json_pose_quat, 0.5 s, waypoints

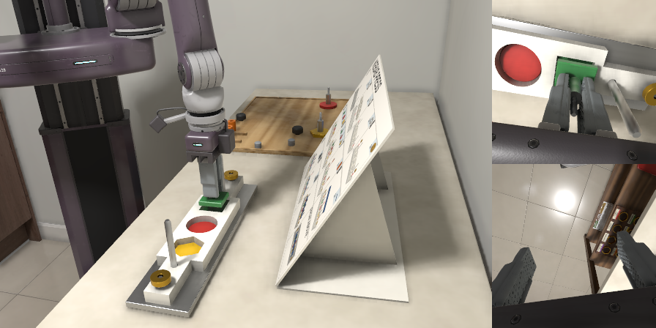R 332 -110 310, 0 0 -100, 0 100 0, 94. L 417 288 69, 0 0 -100, -88 47 0, 15. Base. Camera 1166 206 465, -89 17 -42, 22 97 -6
{"right": {"position": [0.332, -0.110, 0.310], "rotation": [0.001, 0.000, -1.000, 0.001], "gripper": 0.094}, "left": {"position": [0.417, 0.288, 0.069], "rotation": [0.002, -0.514, 0.858, 0.001], "gripper": 0.015}, "base": [0.000, 0.000, 0.000]}

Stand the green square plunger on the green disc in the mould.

{"left": {"position": [0.418, 0.287, 0.061], "rotation": [0.002, -0.513, 0.858, 0.001], "gripper": 0.000}}
